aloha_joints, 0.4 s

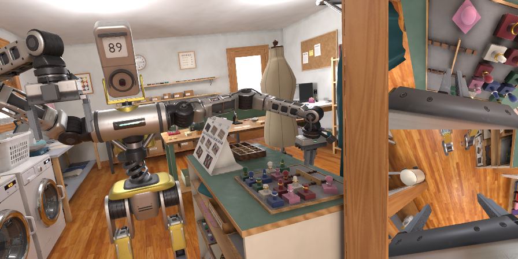R joints 138 35 -105 98 -50 99 -120, 377 -142 385, 0 0 -100, 0 100 0, 110. L joints 44 99 -67 64 -80 81 -36, 216 695 89, -17 1 -99, -4 -100 0, 11. Torso joints 477. Base. Camera 1002 55 447, -96 21 -17, 23 97 -12
[0.768, 1.721, -1.169, 1.125, -1.397, 1.407, -0.629, 0.10, 2.402, 0.620, -1.827, 1.703, -0.880, 1.733, -2.089, 1.00, 0.477, 0.000, 0.000, 0.000]

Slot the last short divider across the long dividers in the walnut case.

[0.711, 1.650, -1.252, 1.067, -1.347, 1.275, -0.646, 0.10, 2.402, 0.620, -1.827, 1.704, -0.880, 1.733, -2.089, 1.00, 0.477, 0.000, 0.000, 0.000]
